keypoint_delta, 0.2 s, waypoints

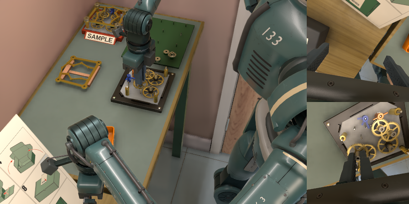R -27 857 890, 2 100 0, 48 -1 88, 10. L -113 803 464, 0 100 0, 3 0 100, 110. Base. Camera 940, 1 73 68, 100 -1 0

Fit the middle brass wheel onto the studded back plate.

R500507500505500509495500491 B500500500
